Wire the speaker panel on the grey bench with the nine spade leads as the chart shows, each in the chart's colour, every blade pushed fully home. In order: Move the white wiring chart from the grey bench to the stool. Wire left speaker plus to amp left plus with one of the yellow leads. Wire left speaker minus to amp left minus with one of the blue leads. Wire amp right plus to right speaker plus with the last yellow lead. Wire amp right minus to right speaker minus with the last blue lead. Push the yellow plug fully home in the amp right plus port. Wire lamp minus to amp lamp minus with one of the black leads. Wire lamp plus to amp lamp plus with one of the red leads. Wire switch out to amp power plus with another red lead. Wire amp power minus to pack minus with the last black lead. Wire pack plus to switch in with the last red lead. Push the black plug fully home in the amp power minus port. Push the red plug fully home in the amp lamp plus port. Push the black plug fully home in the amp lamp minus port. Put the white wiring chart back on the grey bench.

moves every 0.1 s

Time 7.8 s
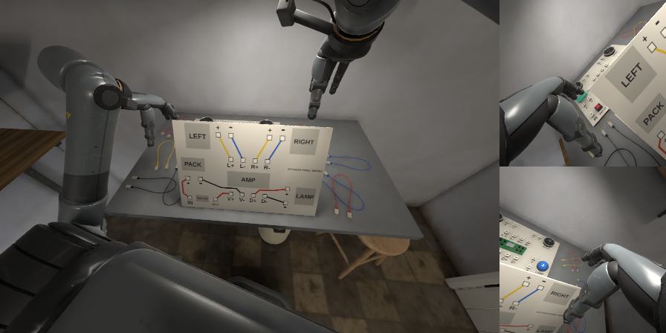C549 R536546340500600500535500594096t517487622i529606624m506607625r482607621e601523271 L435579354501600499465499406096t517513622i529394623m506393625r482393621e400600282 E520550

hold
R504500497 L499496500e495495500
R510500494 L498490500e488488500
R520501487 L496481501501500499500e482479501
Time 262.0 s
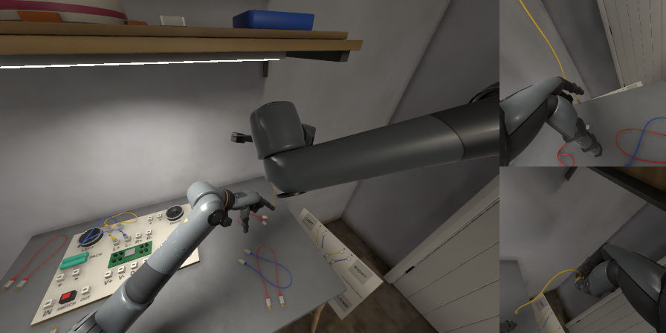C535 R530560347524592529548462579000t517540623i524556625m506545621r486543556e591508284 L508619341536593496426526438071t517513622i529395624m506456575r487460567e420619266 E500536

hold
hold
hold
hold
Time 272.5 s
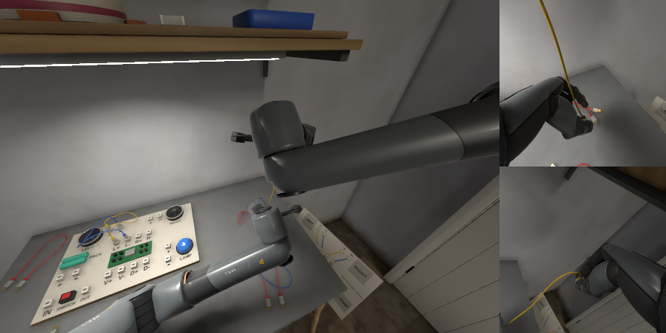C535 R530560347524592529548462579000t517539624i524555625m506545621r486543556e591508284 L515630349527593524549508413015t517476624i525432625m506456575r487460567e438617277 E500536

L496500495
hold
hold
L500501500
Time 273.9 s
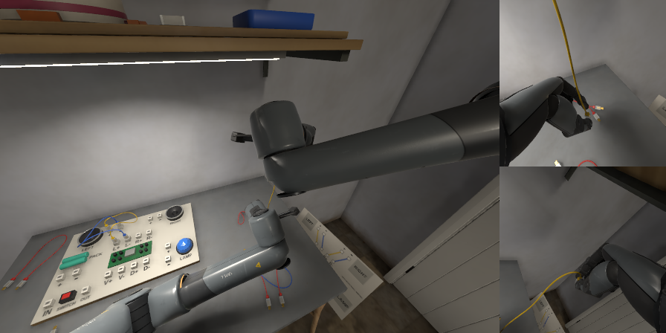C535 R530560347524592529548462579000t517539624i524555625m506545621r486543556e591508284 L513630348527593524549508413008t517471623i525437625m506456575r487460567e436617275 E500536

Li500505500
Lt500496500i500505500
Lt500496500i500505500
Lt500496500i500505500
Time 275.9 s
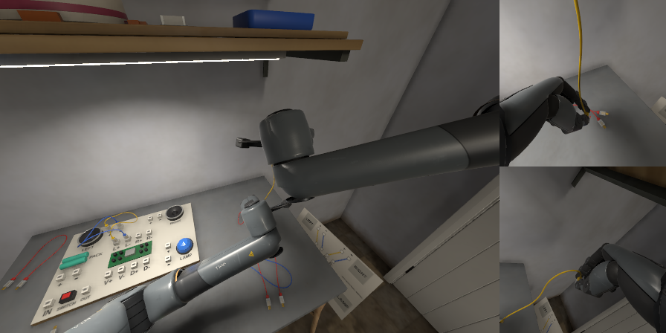C535 R530563350520592535538460584000t517539624i524555625m506545621r486543556e594510283 L508628354529594520547505412000t515462623i524447625m506456564r487458557e434616276 E500536

R501519516504478501500 L472483531496504497500e484488512
R501521519505474501500 L471476533496505497500
R500524521505473502500 L472467531496504497500
R500525523505475502500e521522488 L475461528496503497500
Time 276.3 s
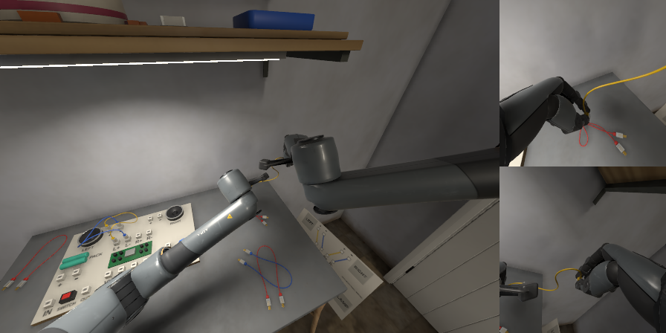C535 R529573359504589545507455589000t517539624i524555625m506545621r486543556e605520278 L496617367534593512541497409000t515462623i524447625m506456564r487458557e428611282 E500536

R500529527505478501500e513520496 L477457525496503497500
R499533530504482501500e506520505 L479455524497503498500
R498535531502487501500 L481459521497503498500t507484495m500499499r500499499
R498533530501492501500 L484464518498502498500
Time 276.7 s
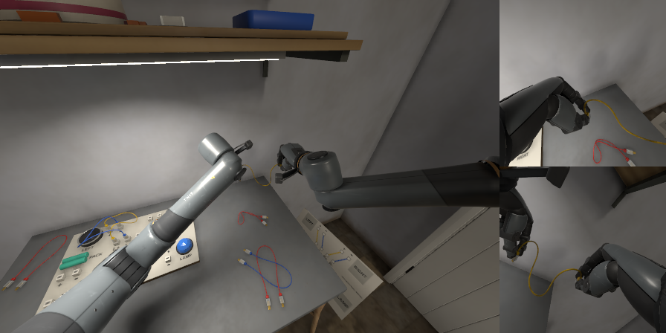C535 R528584370493587548488451586000t517539624i524555625m506545621r486543556e608528280 L489601376537593506537492408000t515462623i524447625m506456564r486458557e428602292 E500536

R499525524501495501500 L488473513499501499500
R499516515501497501500 L493482508499501500500
R499508507 L496491503
hold
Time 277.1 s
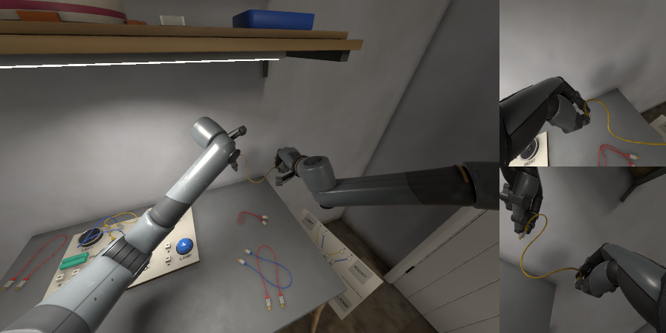C535 R528592378491587549484451585000t517539624i524555625m506545621r486543556e606533284 L485592380538593504536490407000t516463623i524447625m506455563r486457556e428597296 E500536

hold
hold
hold
hold
hold
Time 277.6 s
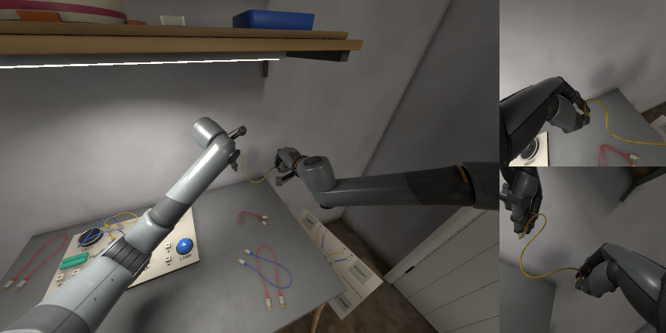C535 R528592378490587549484450585000t517539624i524555625m506545621r486543556e606533284 L485592380538593504536490407000t516463623i524447625m506455563r486457556e428597296 E500536

hold
Lt507483494 B500500504
B500500514
L500499500 B500500529
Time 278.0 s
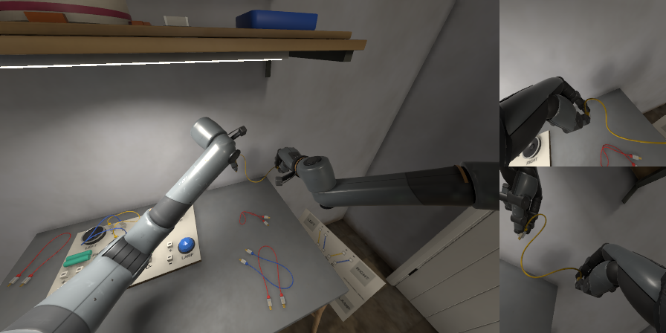C535 R528592378490587549484450585000t517539624i524555625m506545621r486543556e607533283 L485592380537593504536490407000t516463623i524447625m506455563r486457556e428597296 E500536

R498500500 L498499500500500499500 B500500543
B500500554
R496499500 L496501500 B500500562
R498499500 B500500569
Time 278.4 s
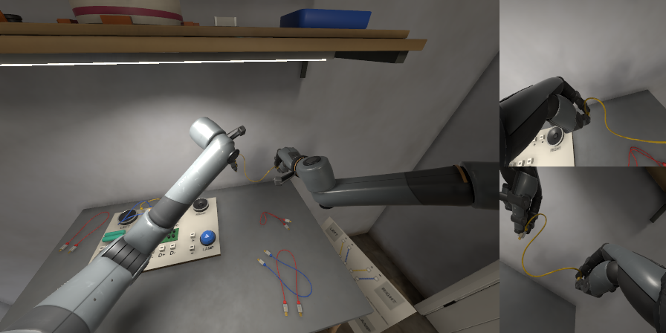C535 R528592378490587549484450585000t517539624i524555625m506545621r486543556e608533281 L485592380538592504536489407000t516463623i524447625m506455563r486457556e430597297 E500536

B500500574
L500499499 B500500576
B500500576
B500500575
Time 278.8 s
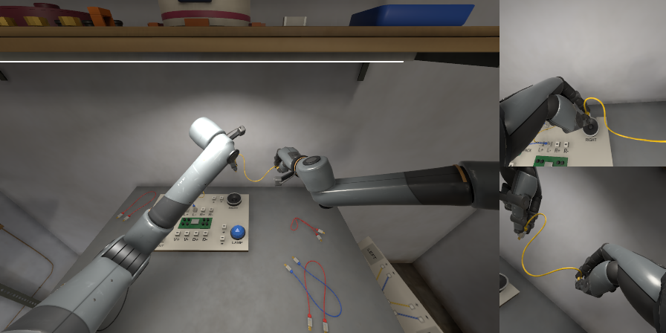C535 R528592378490587549484450585000t517539624i524555625m506545621r486543556e608533281 L485592379538592504536489407000t517463623i524447625m506455563r486457556e430597297 E500536

B500500570
B500500562
B500500552
B500500541
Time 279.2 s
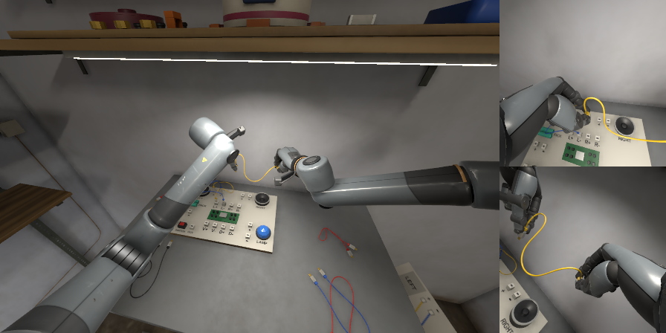C535 R528592378491587549484450585000t517539624i524555625m506545621r486543556e607533283 L485592379539592504536489407000t517463623i524447625m506455563r486457556e429597296 E500536

L502499500 B500500529
R502500499 B500500516
R503500499 L503500500
hold
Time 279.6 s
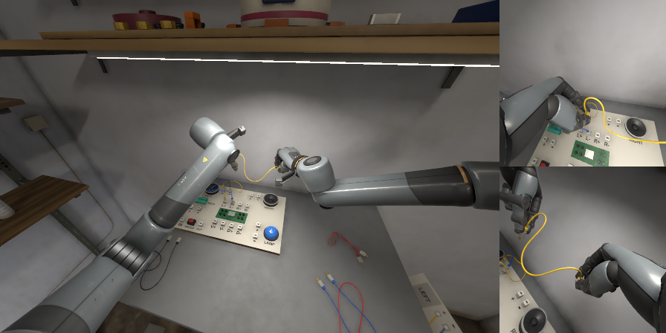C535 R528592378491587549484450585000t517539624i524555625m506545621r486543556e607533284 L486592380539592504536489407000t517463623i524447625m506455563r486457556e428597296 E500536

hold
hold
hold
hold
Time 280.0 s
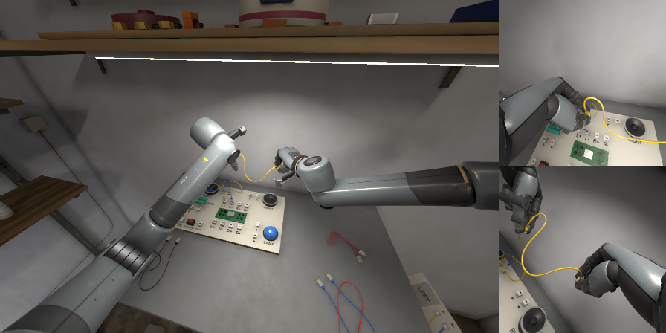C535 R528592378490587549484450585000t517539624i524555625m506545621r486543556e607533284 L486592380538592504536489407000t517463623i524447625m506455563r486457556e428597296 E500536

hold
hold
hold
hold
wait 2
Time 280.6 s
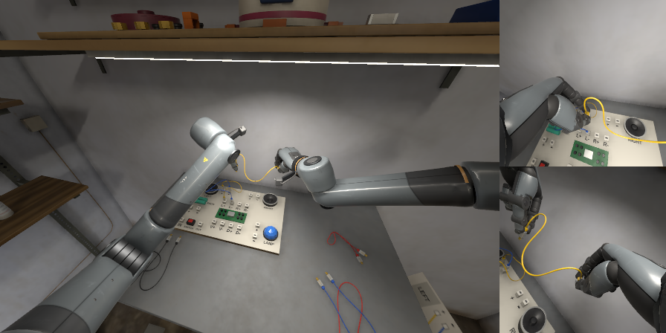C535 R528592378490587549484450585000t517539624i524555625m506545621r486543556e607533284 L485592380538592504536489407000t517463623i524447625m506455563r486457556e428597296 E500536

R501507500 L501507500
R502516499 L501516500
R503527499 L502529500
R504536500 L503541500500501500500
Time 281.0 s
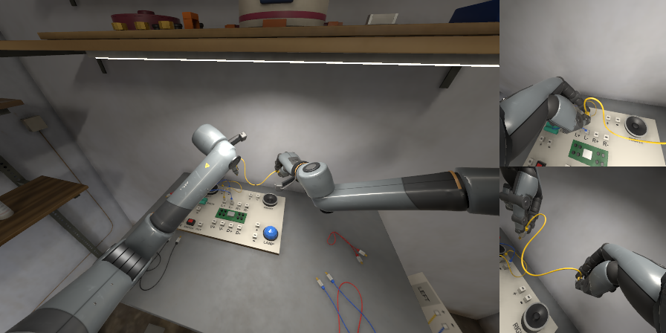C535 R529597377490587549484450585000t517539624i524555625m506545621r486543556e607537285 L486597380538592504536490407000t517463623i524447625m506455563r486457556e428600293 E500536

R504542500501501500500e497521509 L503550501
R503543499 L503555501500501500500
R502536499 L503553500
R501526500 L502546499
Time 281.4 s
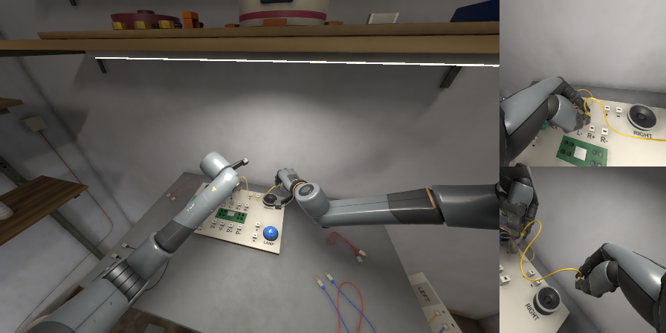C535 R530616377491586549485450585000t517539624i524555625m506545621r486543556e605546289 L487621380538592503534489407000t517463623i524447625m506455563r486457556e427608286 E500536

R500516499 L501535499
R500510499 L500526499e497505493
R500505500 L500517499t502482494i498518492
R500502500 L500511500
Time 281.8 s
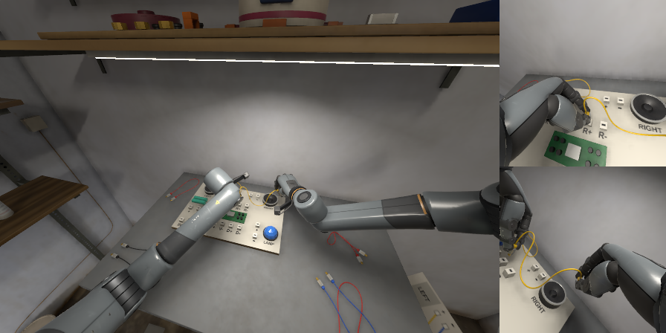C535 R530621377491586550485450585000t517539624i524555625m506545621r486543556e605550290 L488634380538592503534489407000t516463623i524447625m506455563r486457556e426610283 E500536

hold
hold
hold
hold
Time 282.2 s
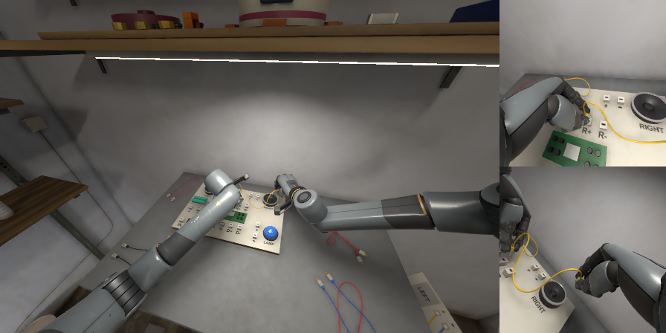C535 R530621377491586549485450585000t517539624i524555625m506545621r486543556e605550290 L488635380538592504534489407000t513462623i524448625m506455563r486457556e427611282 E500536

L500501500
hold
hold
hold
L500500500498500500500
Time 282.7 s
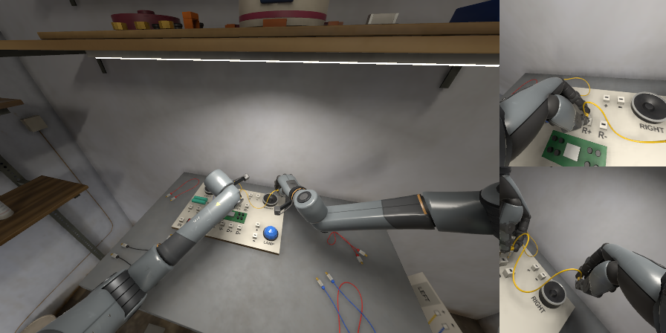C535 R530621377491586549485450585000t517539624i524555625m506545621r486543556e605550290 L488635380538592504534489407000t513462623i524448625m506455563r486457556e427611282 E500536

L499501500496499500500
L499502500494497500500
L499503500492496499500
L499502501493496499500
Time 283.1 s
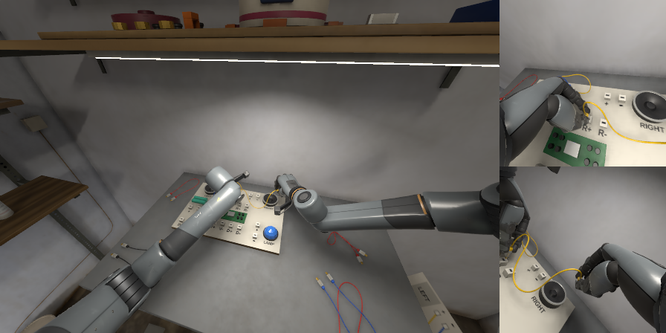C535 R530621377491586549485450585000t517539624i524555625m506545621r486543556e605550290 L487636380539592497538481409000t513462623i524448625m506455563r486457556e429609284 E500536

L499502501495497500500
hold
hold
hold
Rt507524490i498478489
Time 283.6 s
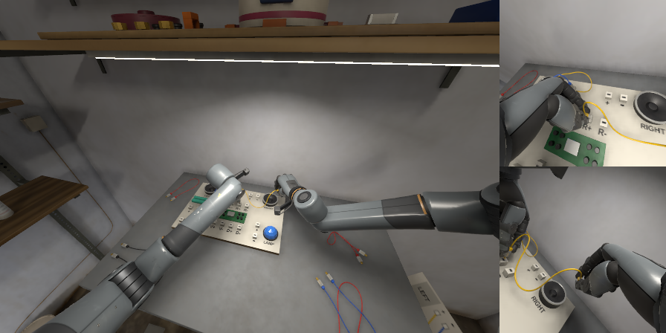C535 R530621377491586550485450585000t517539624i524555625m506545621r486543556e605550290 L487636380539592494540477411000t513462623i524448625m506455563r486457556e430609286 E500536

hold
hold
hold
L499502500500499500500
L499503500499498500500
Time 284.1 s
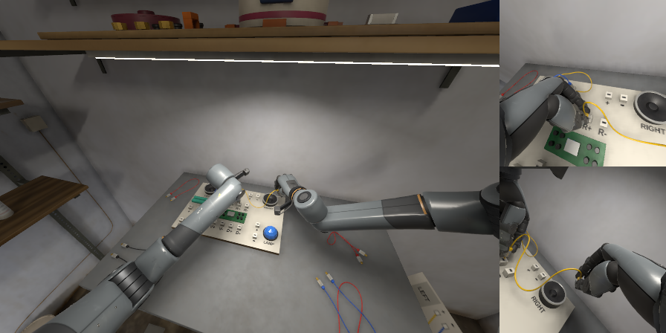C535 R530621377491586549485450585000t517539624i524555625m506544621r486543556e605550290 L487636380539592495541478411000t513462623i524448625m506455563r486457556e430609286 E500536

hold
L500504500
L500505500
hold
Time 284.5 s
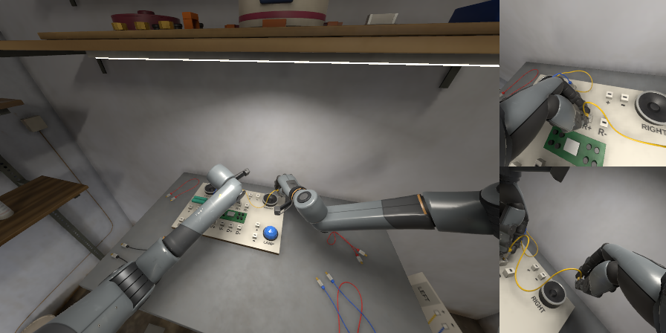C535 R530621377491586550485450585000t517539624i524555625m506544621r486543556e605550290 L487637380539592494542477412000t513462623i524448625m506455562r486457556e430609286 E500536

L499504500
hold
hold
hold
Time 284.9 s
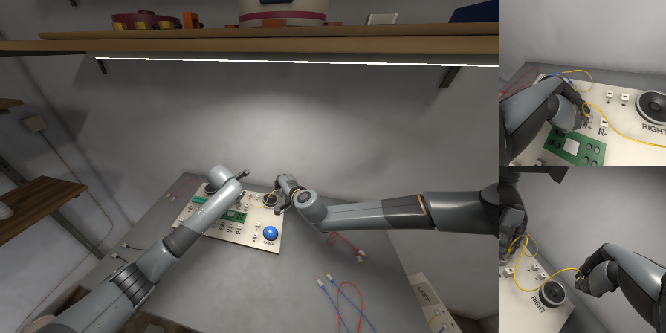C535 R530621377491586550485450585000t517539624i524555625m506544621r486543556e605550290 L487637380539592494542477412000t513462623i524448625m506455562r486457556e430609286 E500536

hold
hold
L500504500
L500506500
L500507500
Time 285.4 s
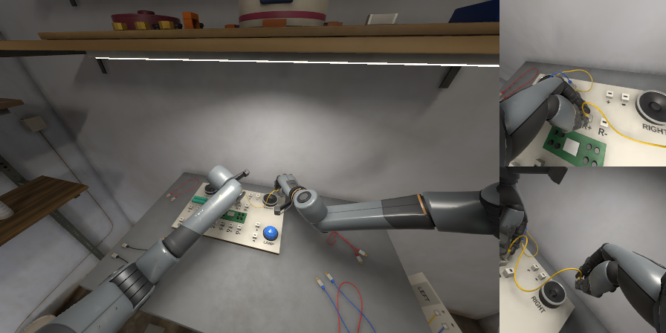C535 R530621377491586550485450585000t517539624i524555625m506544621r486543556e605550290 L487638380539592495542477412000t513462623i524448625m506455562r486457556e430609286 E500536

L500509500499499500500
L500510500
L500512500
L500514500498500500500
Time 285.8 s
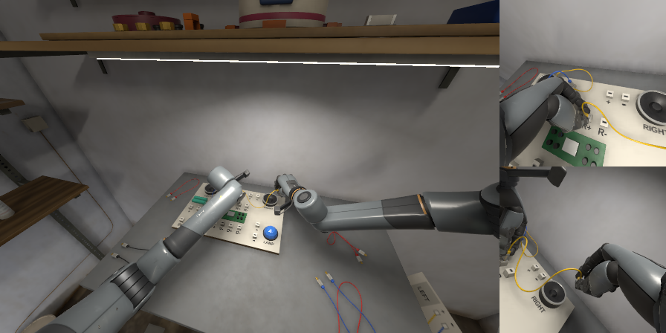C535 R530621378491586550485450585000t517539624i524555625m506544621r486543556e605550291 L487638381539592495542478412000t513462623i524448624m506455562r486457556e430609286 E500536

L500515500
L500516500
L500517500498499500500
L500501501498500500500
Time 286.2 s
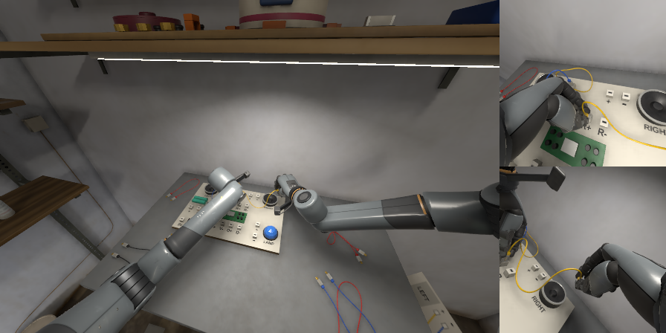C535 R530621378491586550485449585000t517539624i524555625m506544621r486543556e605550291 L487639381538592496543478412000t513462623i524448624m506456561r486457556e431609286 E500536

hold
Lt506482494i498518492
hold
hold
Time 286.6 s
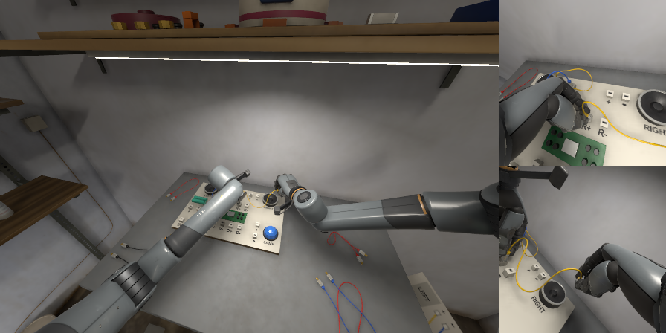C535 R530621377491586550485450585000t517539624i524555625m506544621r486543556e605550290 L487639380538592494543477412000t512462623i524448625m506455562r486457556e431609286 E500536

hold
Li499519491
hold
hold
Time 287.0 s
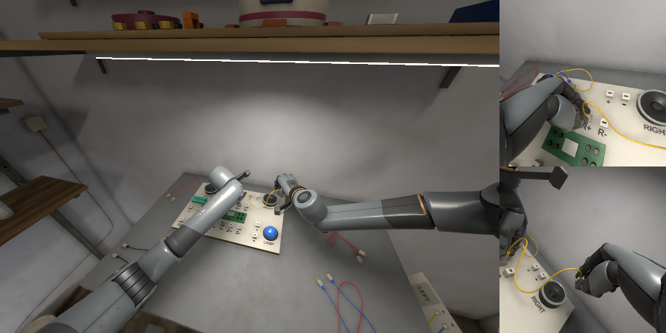C535 R530621377491586550485450585000t517539624i524555625m506544621r486543556e605550290 L487639380538592494543477412000t512462623i524448625m506455562r486457556e431609286 E500536

L499503499499499499500t507484494i499517492m500500502r500500501
L498502499t506494498i500506497m500501506r500502504
R501500501 L495500499t505506500i501492500m500500508r500503509
R502497501499502501500 L491495500t504511501i501487500m500500507r500501507
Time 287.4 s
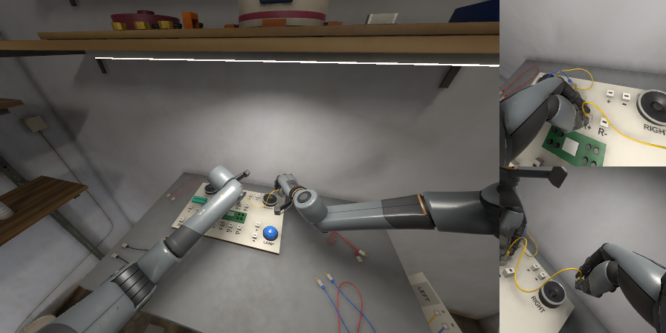C535 R530621377491586549485450585000t517539624i524555625m506544621r486543556e605550290 L486638380538592494543477413000t514463623i524445625m506457565r487459560e431609285 E500536

R506491502497505503500 L484488500t503511501i501487500m500500508r500500506
R510484504495508505500 L479481500t501507500i501492500m500499509r500500503
R511479507493513508500 L475470501500501500500t500502500i500498500m500499506
R508477510491516510500 L476462501501502501500m500499502
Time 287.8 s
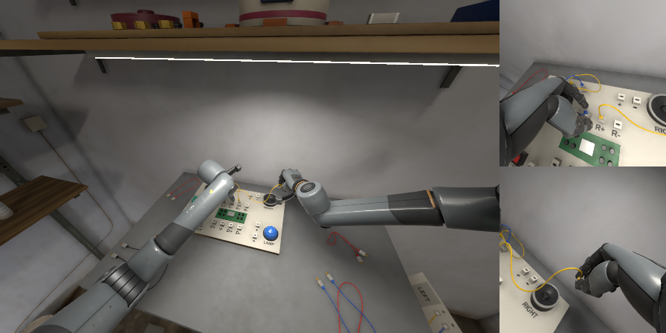C535 R534615379490589545499455589000t517539624i524555625m506544621r486543556e606546288 L478630380538592494543476413012t517473624i525434625m506456576r487459566e426608285 E500536

R497481512490518512500e488485510 L483456503504505502500m500500499
R487487514489520512500e479488518 L489456505507508502500
R477493516488521512500e470494525 L489459509510512503500
R472498516488520512500e466499526 L487467511513516505500
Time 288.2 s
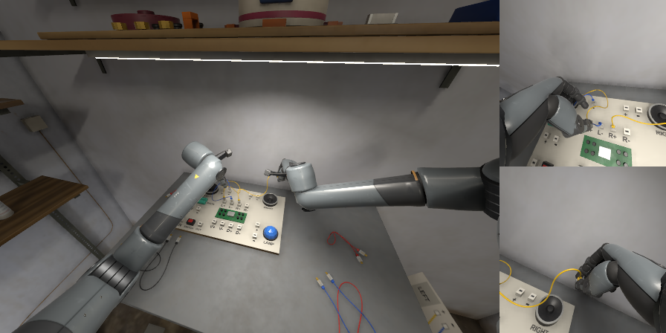C535 R530610385483593533532473591000t517539624i524555625m506544621r486543556e598541295 L472612382535594499533486407011t517473624i525435625m506456575r487460566e421603288 E500536

R471503516489520512500 L484475514516519506500
R473510514490520512500 L481485515517519506500
R477520512490519512500 L478492518517519506500
R480530510490517511500 L475498520517519506500
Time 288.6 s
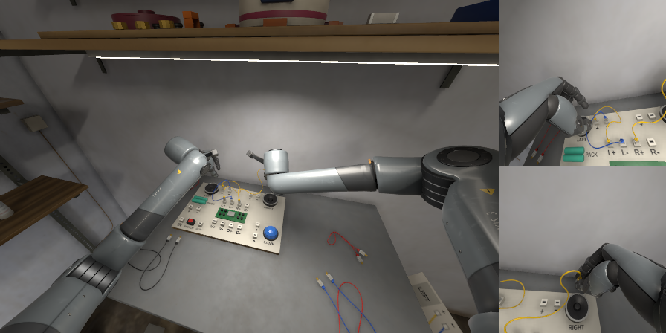C535 R518614391474593524560496580000t517539624i524555625m506544621r486543556e584545304 L464605390528595513505512401011t517473624i525435625m506456575r487460566e412600286 E500536

R477537508492513508500e468523515 L475502521517520505500
R473539505495510506500e465523513 L476506520516520505500
R472535502497506504500e467522510 L480514517517519506500
R474526500499503502500 L488523514517518505500
